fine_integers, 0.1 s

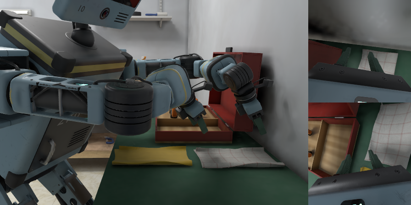R 451 216 894, 23 54 -81, 74 -64 -21, 53. L 645 294 892, 36 36 -86, 35 -91 -23, 53. Base. Camera 654 -649 1150, -39 90 -19, 92 40 0
45050,21608,89373,-24278,-10193,-6225,5256,64543,29406,89235,-27285,-4331,-6129,5277,0,0,0

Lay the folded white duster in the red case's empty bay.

46461,18275,90625,-25879,-9230,-5499,5256,65970,26158,90472,-28076,-4788,-5586,5330,1,-1,0
